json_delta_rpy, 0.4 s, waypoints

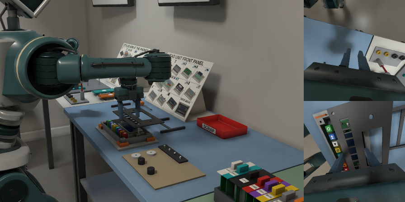R 418 -87 84, 0 0 -100, 98 -21 0, 61. L 401 353 130, -1 0 -100, 19 98 0, 23. Base. Camera -311 -1129 507, 61 75 -27, 78 -63 0

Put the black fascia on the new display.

{"right": {"position": {"x": -19.1, "y": 4.2, "z": 1.0}, "rotation": {"roll": 0.0, "pitch": -0.1, "yaw": 0.0}, "grip": 0.47}, "left": {"position": {"x": -0.2, "y": 0.1, "z": -0.3}, "rotation": {"roll": 0.1, "pitch": -0.4, "yaw": -0.3}}, "base": {"forward": 0.3, "left": 0.4, "turn_left": 0.0}}
